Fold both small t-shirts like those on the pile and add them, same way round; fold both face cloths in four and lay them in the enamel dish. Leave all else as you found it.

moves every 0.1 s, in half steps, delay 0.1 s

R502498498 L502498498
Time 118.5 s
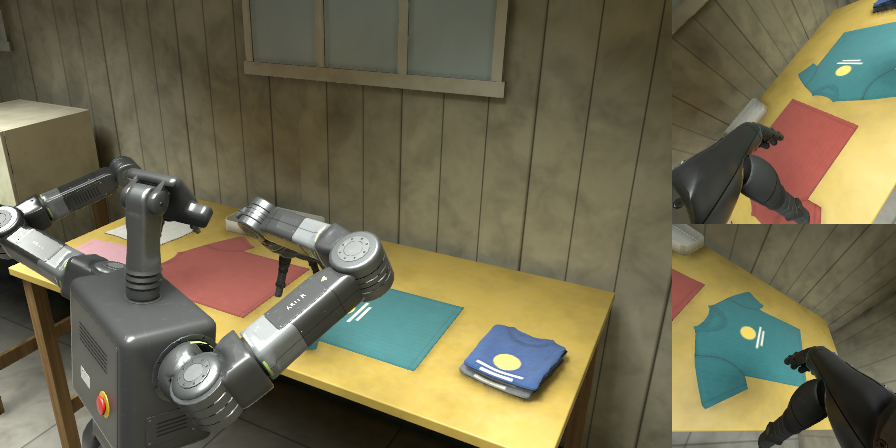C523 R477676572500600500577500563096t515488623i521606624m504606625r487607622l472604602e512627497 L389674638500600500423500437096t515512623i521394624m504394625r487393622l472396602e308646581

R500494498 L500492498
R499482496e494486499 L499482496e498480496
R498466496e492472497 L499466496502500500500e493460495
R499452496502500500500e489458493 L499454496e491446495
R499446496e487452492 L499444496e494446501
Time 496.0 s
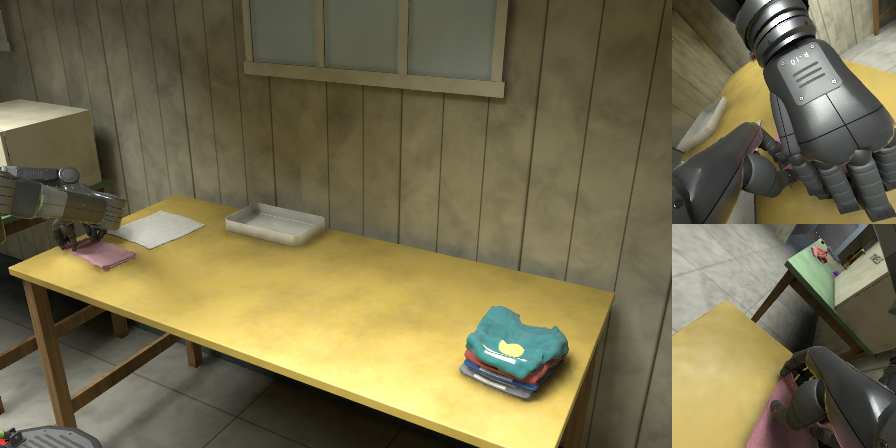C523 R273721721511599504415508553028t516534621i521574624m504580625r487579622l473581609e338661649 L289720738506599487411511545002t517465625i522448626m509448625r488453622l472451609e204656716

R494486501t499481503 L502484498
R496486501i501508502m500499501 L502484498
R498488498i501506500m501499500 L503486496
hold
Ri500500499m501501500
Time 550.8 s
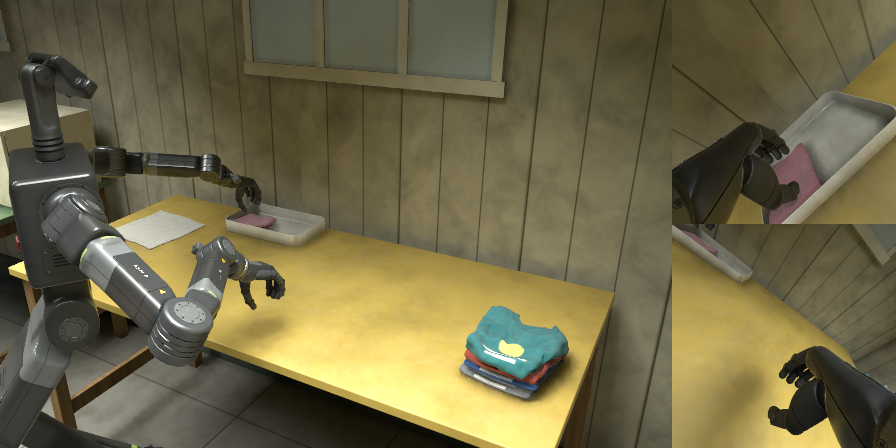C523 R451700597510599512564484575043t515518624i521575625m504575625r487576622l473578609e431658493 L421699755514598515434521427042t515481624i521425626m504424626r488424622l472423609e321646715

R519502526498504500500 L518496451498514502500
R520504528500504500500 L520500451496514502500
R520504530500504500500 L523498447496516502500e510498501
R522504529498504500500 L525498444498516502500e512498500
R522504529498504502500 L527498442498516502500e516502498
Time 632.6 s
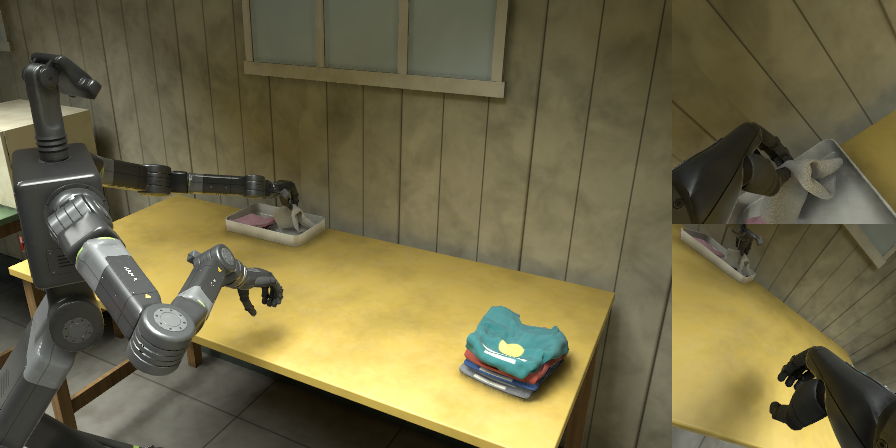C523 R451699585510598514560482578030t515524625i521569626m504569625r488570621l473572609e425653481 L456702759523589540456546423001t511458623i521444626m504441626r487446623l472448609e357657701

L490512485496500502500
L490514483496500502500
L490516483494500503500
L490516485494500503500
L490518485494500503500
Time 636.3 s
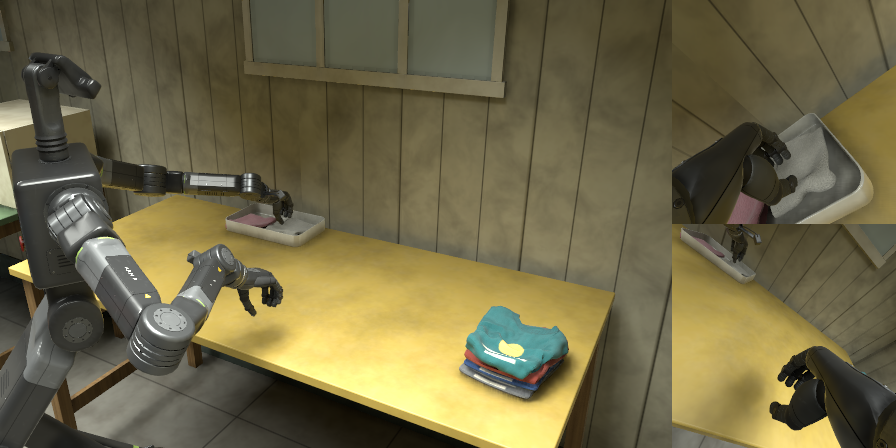C523 R451699585510598514560482578030t515524625i521569626m504569625r488570621l473572609e424653481 L449707751514596524452528417024t515473624i521434625m504434625r487433621l472431609e353657703

L469466522502500500500
L457470528e459482525
L450476533502500500500e453482526
L450480533e452484522
L450486533
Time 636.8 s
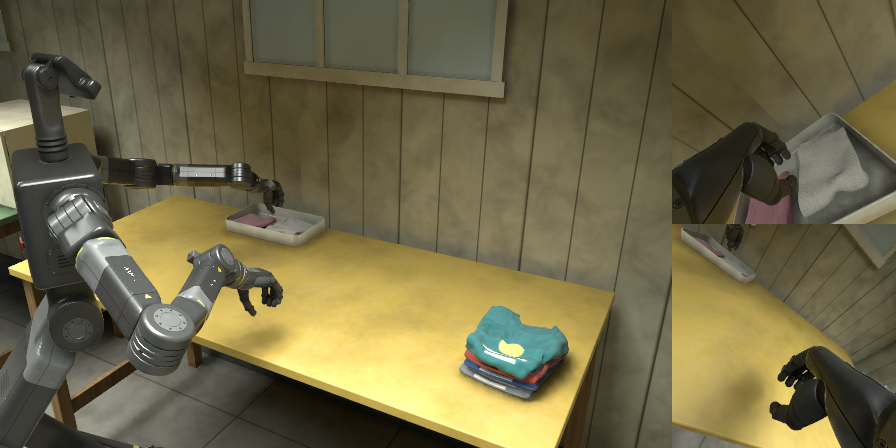C523 R451698586510598514560482578030t515524625i521569626m504569625r488570621l473572609e425653481 L439701758514596525452529417024t515473624i521434625m504434625r487433621l472431609e343653709

L453488530
L455492528
L457494526
L459496523
L463494523
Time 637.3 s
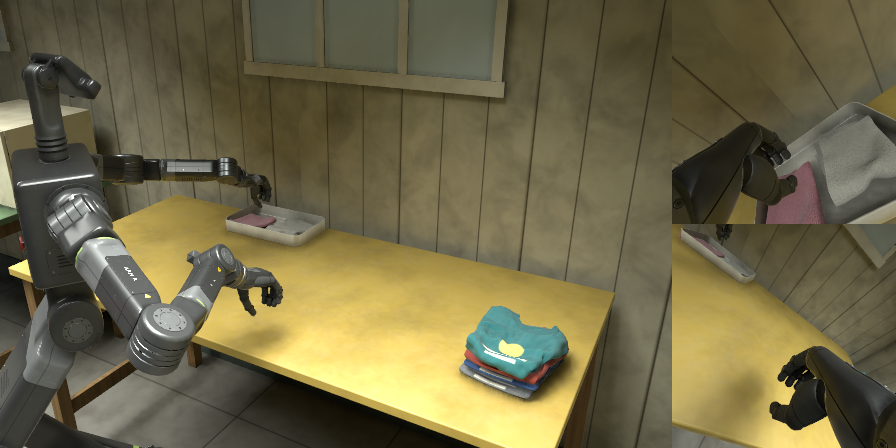C523 R451698586511598514560482578030t515524625i521569626m504569625r488570621l473572609e425653481 L428699765514596525452529417024t515473624i521434625m504434625r487433621l472431609e333651712

L468496520
L472496518
L479498511
hold
hold
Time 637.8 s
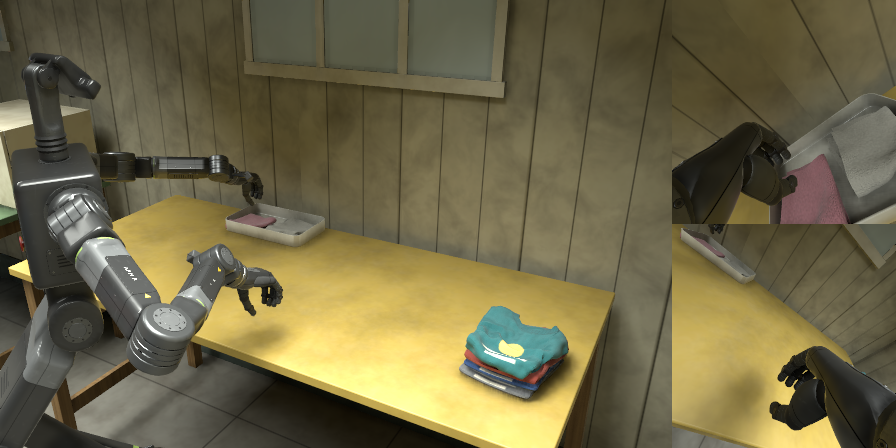C523 R450698586511598514560482578030t515524625i521569626m504569625r488570621l473572609e425653481 L422699769514596525452529417024t515473624i521434625m504434625r487433621l472431609e328650713

hold
Lt504498501i500496501m500499501
Lt528485497i501477501m500487504r500495502l500499500
Lt547467485i504447491m500464504r499479503l496489500
Lt545450468i505440480m500433490r497448495l492473495
Lt519443458i504455477m501434478r496436480l489457483
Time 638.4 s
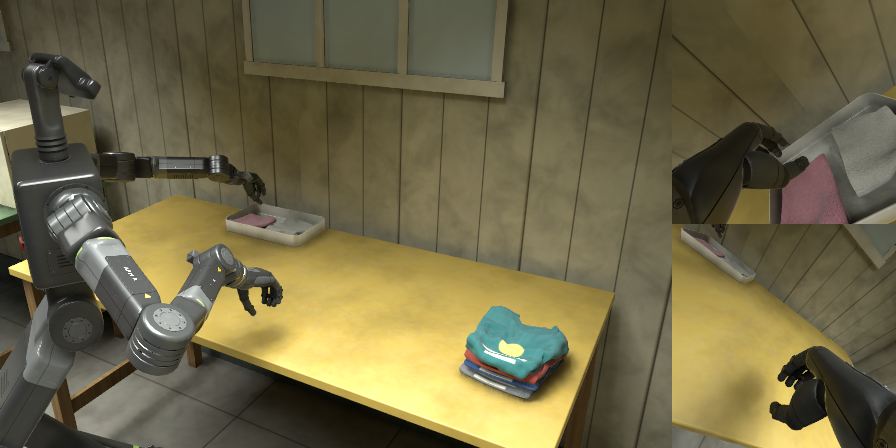C523 R450698586511598514560482578030t515524625i521569626m504569625r488570621l473572609e425653481 L422699769514596525452529417039t562443611i524384619m504395629r486408625l468419609e328650713

Lt495454464i502477483r496447473l492464482
Ll496475482
Lt491492495i499500501m500497498r499491491
Lt498506505i494522517m499517511r500507506l500497496
Lt495521512i490555526m499570514r503550522l502520513
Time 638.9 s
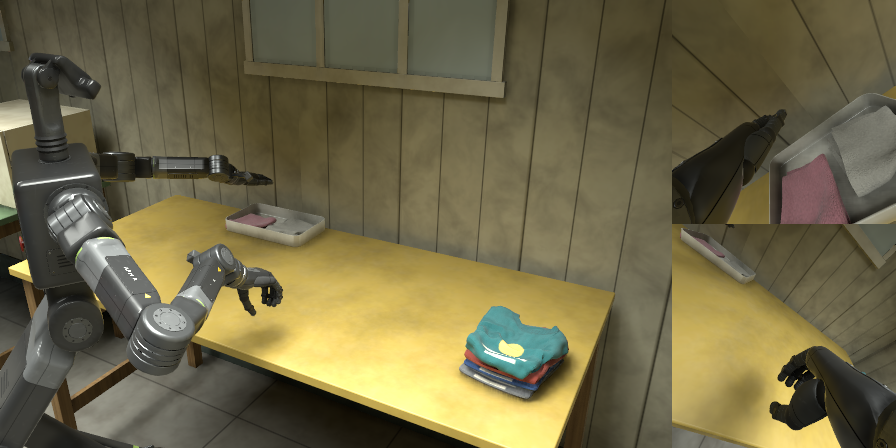C523 R450698586511598514560482578030t515524625i521569626m504569625r488570621l473572609e425653481 L422699769514596525452529417023t558399578i524367608m504357612r482358600l461379587e328650713

Lt484535511i493576519m501597481r506591503l510562512
Lt471544502i497565505m503577455r507589463l515577484
Lt471538494m502533455r505551451l512555461
Lt481523494i501516496l509521465
Lt490511497i501505499m500501493
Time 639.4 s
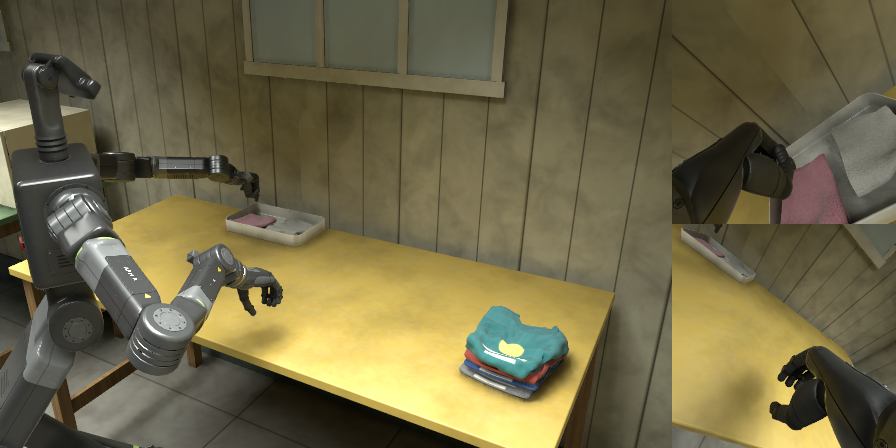C523 R450698586511598514560482578030t515524625i521569626m504569625r488570621l473572609e425653481 L422699769514596525452529417000t525452583i517449625m506456577r490460572l476461566e328650713

Lt497503497r500500494l501500494
L502496502500500498500t498502498i500502500l501500496
L511496505497502494500i500501500
L519496510495502493500
L524496511493504491500
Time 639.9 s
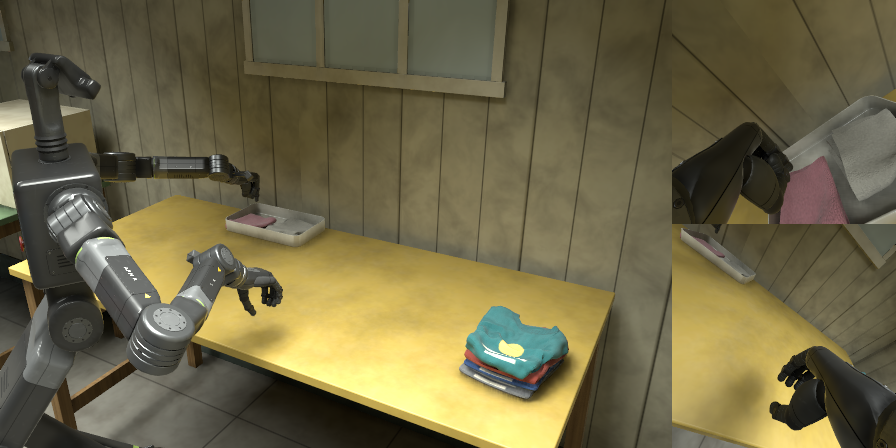C523 R450698586511598514560482578030t515524625i521569626m504569625r488570621l473572609e425653481 L424699770517596523452529417000t521456580i517452625m506457575r490460567l478462560e329650713

L528496515493504491500
L528496517493504489500
L532494516492504487500
L531494518490504487500
L530494516491504489500
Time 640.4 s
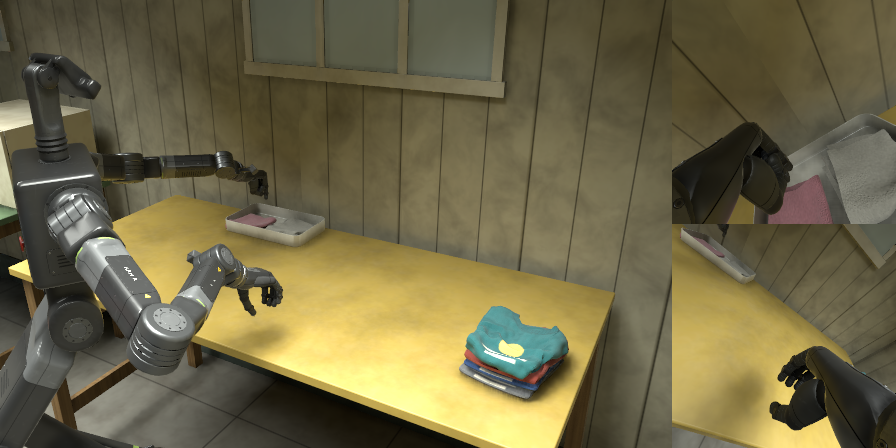C523 R451698586511598514560482578030t515524625i521569626m504569625r488570621l473572609e425653481 L432698774527595515452527416000t521456580i517452625m506457575r490460567l478462560e337651712

L528494515493504489500
L526496513495502491500
L522498511495502493500
L515496508495502495500
hold
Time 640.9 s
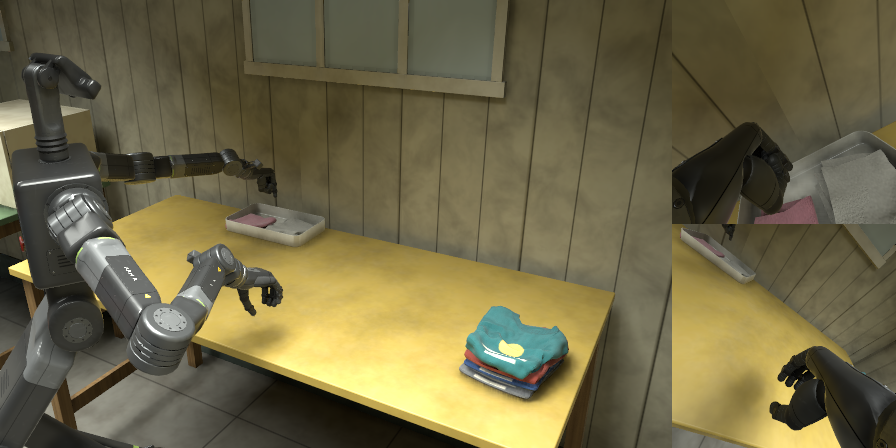C523 R451699586511598514560482578030t515524625i521569626m504569625r488570621l473572609e425653481 L439698778534594509452525416000t521456580i517452625m506457575r490460567l478462560e345650710

hold
hold
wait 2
R500504498 L498502498
R500516498e494530501 L500516498e499532496
R498534498e492558501 L500536498e501566492
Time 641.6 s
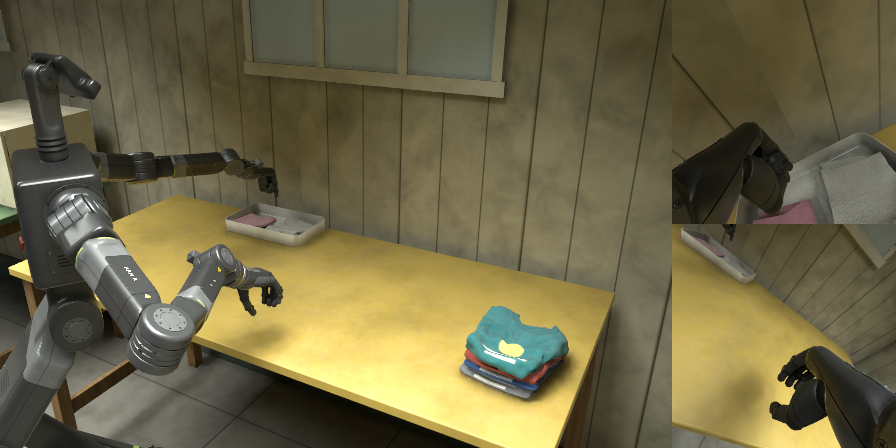C523 R451699585511598514560482578030t515524625i521569626m504569625r488570621l473572609e424655481 L439698778535593508452526416000t521456580i517452625m506457575r490460567l478462560e345652709

R498552498e490574503 L499554496e503586490
R500554500500500500500e490570503 L500554500e505582489
R500552500e490566503 L500552500e507576489
R498546498e492562503 L498546500e505572491
R500534498e496556501 L500530498e501568496
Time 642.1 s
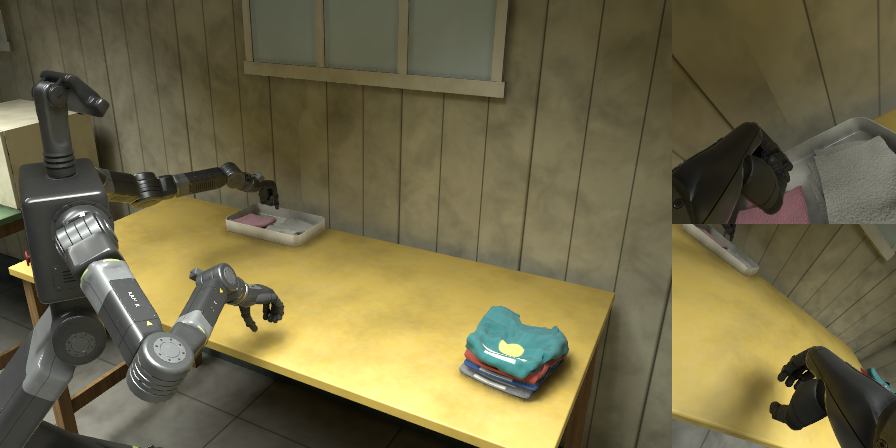C523 R451713586510599514560483578030t515524625i521569626m504569625r488570621l473572609e422673481 L439712778535593508452525416000t521456580i517452625m506457575r490460567l478462560e347672707

R500518498e500548502 L500514498e501560496
Re498526502 Le503536496
hold
L498496498
L498500498
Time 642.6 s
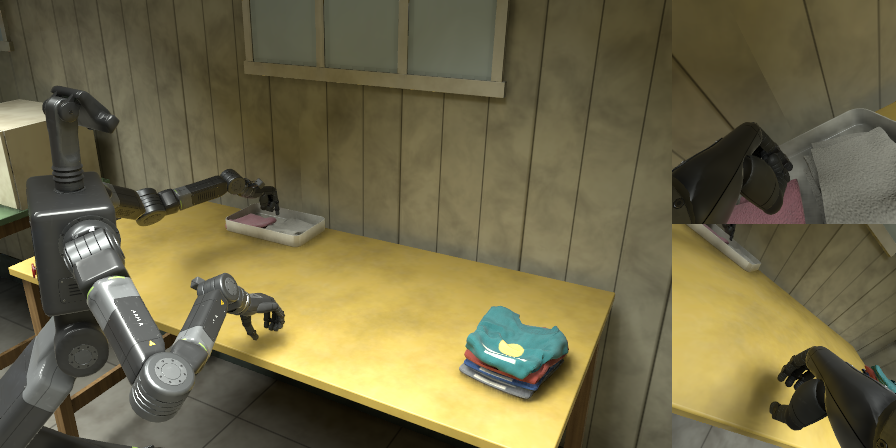C523 R451716585510598514560483578030t515524625i521569626m504569625r488570621l473572609e422679481 L439715778535593509452526416000t521456580i517452625m506457575r490460567l478462560e347680706

hold
hold
L500504498
L500508498
L502514498
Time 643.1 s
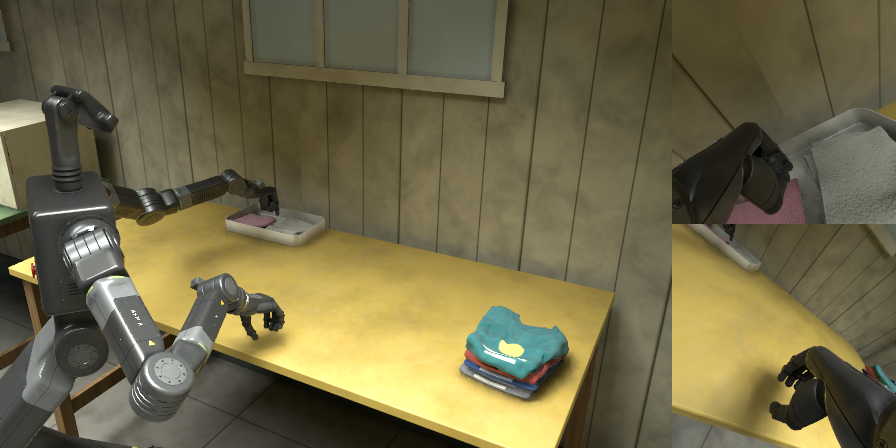C523 R451716585510598514560483578030t515524625i521569626m504569625r488570621l473572609e421679481 L439716778535593508452525416000t521456580i517452625m506457575r490460567l478462560e347681706

L502516500
L502518500
L500518500
L502518498502500500500
L502518500
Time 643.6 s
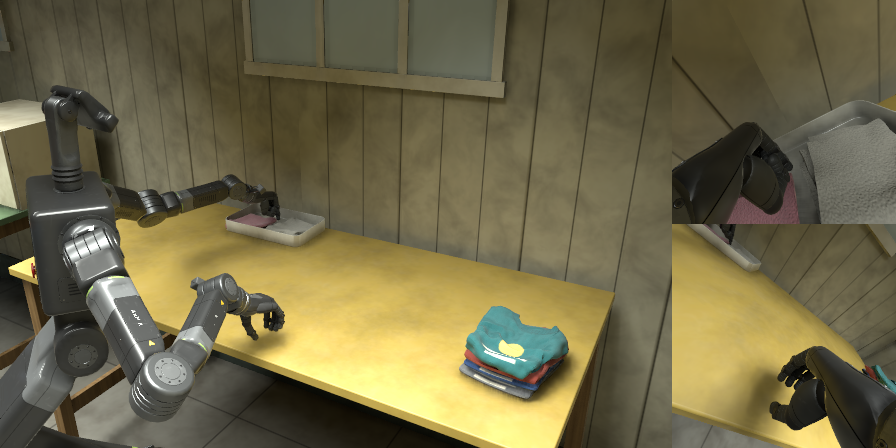C523 R451716585510598514560483578030t515524625i521569626m504569625r488570621l473572609e421679481 L440721778535593509452526416000t521456580i517452625m506457575r490460567l478462560e349682705

L502514498
L502510498
L502506498
L504500498
L505496495
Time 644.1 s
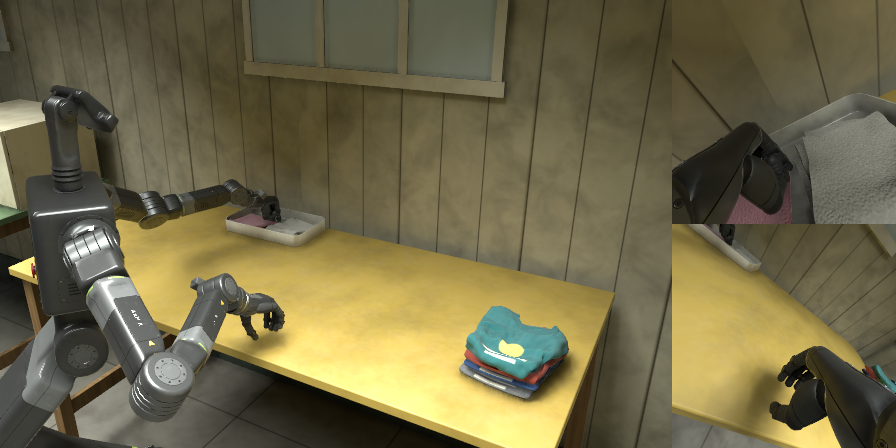C523 R451716585510598514560483578030t515524625i521569626m504569625r488570621l473572609e421679481 L441724777535593509452526416000t521456580i517452625m506457575r490460567l478462560e350682704

L507496495
L509498495
L509498493
L509498493
L509496493
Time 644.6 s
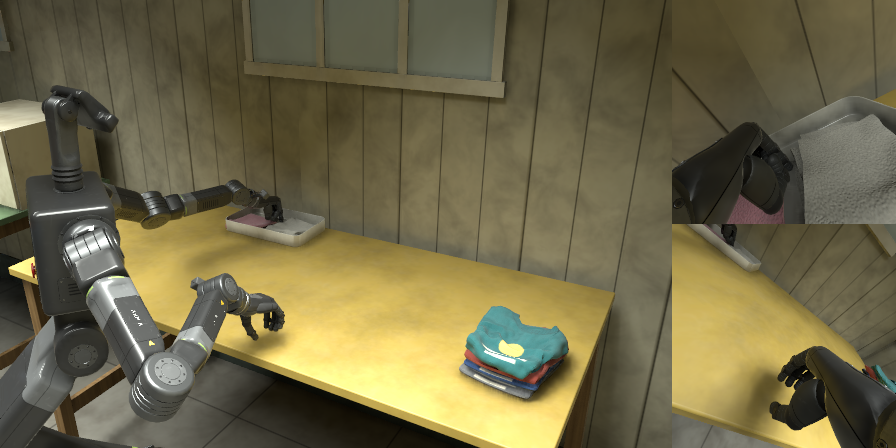C523 R451716585510598514560483578030t515524625i521569626m504569625r488570621l473572609e421679481 L443724776535593509452526416000t521456580i517452625m506457575r490460567l478462560e352682703

L509496495
L507496495
L507498495
L505498495
L503498496
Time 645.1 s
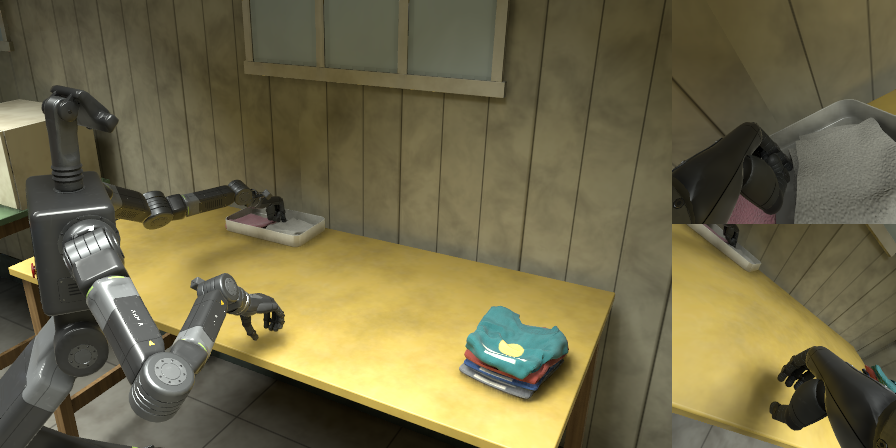C523 R451716585510598514560483578030t515524625i521569626m504569625r488570621l473572609e421679481 L445724775535593509452526416000t521456580i517452625m506457575r490460567l478462560e354682703

hold
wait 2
L500498498
L502498498
L504498498
L504496498
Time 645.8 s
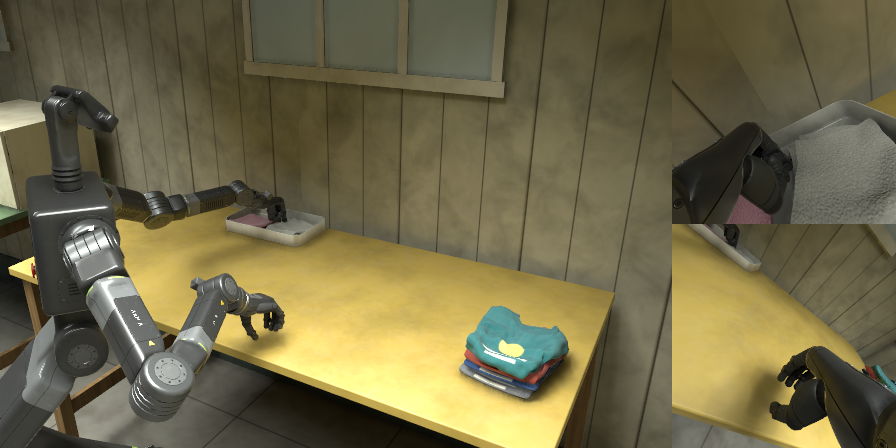C523 R451716585510598514560483578030t515524625i521569626m504569625r488570621l473572609e421679481 L446724775535593509452526416000t521456580i517452625m506457575r490460567l478462560e355682702

L503496496
L505498495
L505498495
L504496498
L504496498
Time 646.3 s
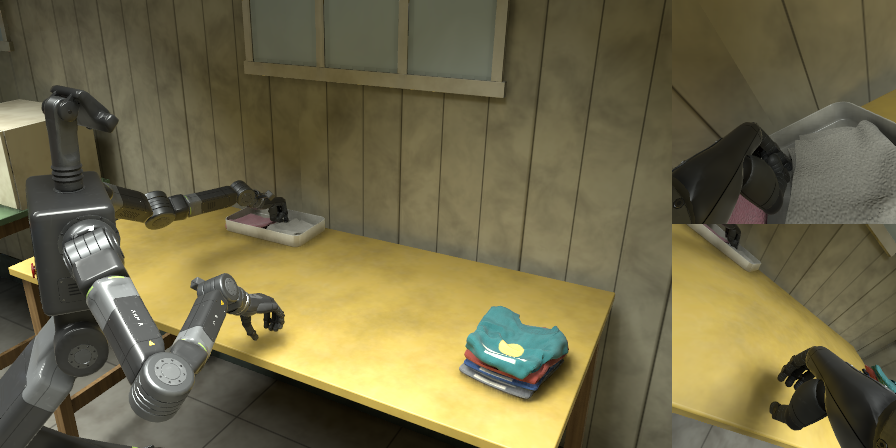C523 R451716585510598514560483578030t515524625i521569626m504569625r488570621l473572609e421679481 L447724774535593509452526416000t521456580i517452625m506457575r490460567l478462560e356682702

hold
L502498498
hold
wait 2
L496488501
L492478501
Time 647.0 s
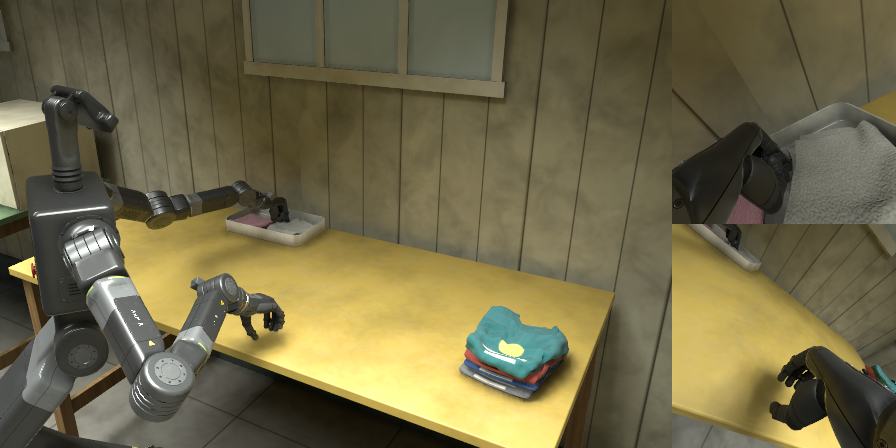C523 R451716585510598514560483578030t515524625i521569626m504569625r488570621l473572609e421679481 L448724774535593509452526416000t521456580i517452625m506457575r490460567l478462560e356681702

L488472502
L486470504
L486468504
L484464504
L480462503500498502500
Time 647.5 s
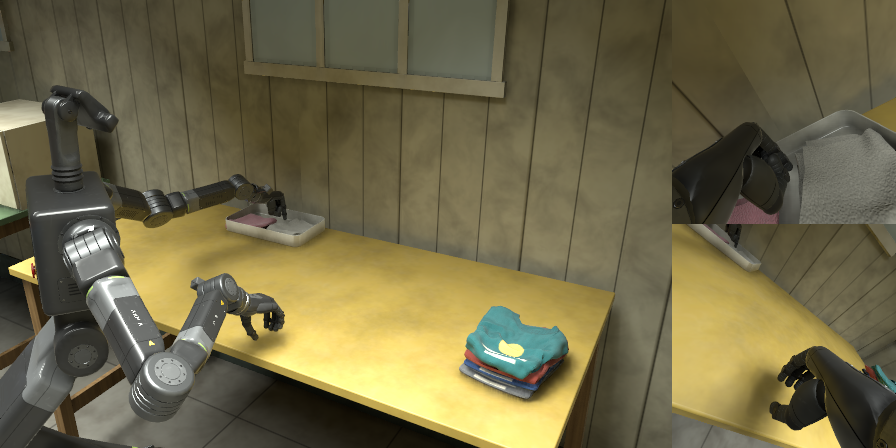C523 R451716585510598514560483578030t515524625i521569626m504569625r488570621l473572609e421679481 L445717775535593509452526416000t521456580i517452625m506457575r490460567l478462560e352681704

L476462503501498504500
L474472501499498506500
L470482502501500506500
L464492503501500506500
L458496503501498506500
